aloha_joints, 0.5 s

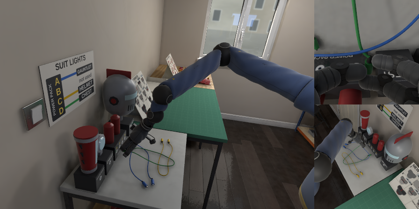R joints 106 39 -120 105 -52 -20 63, 900 -212 86, 52 4 -85, 1 100 6, 0, tips 0 -11 158, 15 16 163, -15 0 157. Torso joints 666. Base. Camera 565 514 707, 23 -88 -41, -95 -29 8
[1.847, 0.689, -2.087, 1.833, -0.906, -0.354, 1.106, 0.00, 0.000, -0.011, 0.158, 0.015, 0.016, 0.163, -0.015, 0.000, 0.157, 0.666, 0.000, 0.000, 0.000]

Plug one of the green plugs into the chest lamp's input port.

[1.851, 0.658, -2.058, 1.828, -0.836, -0.310, 0.992, 0.00, 0.000, 0.001, 0.151, 0.015, -0.001, 0.153, -0.015, -0.007, 0.154, 0.667, 0.000, 0.000, 0.000]
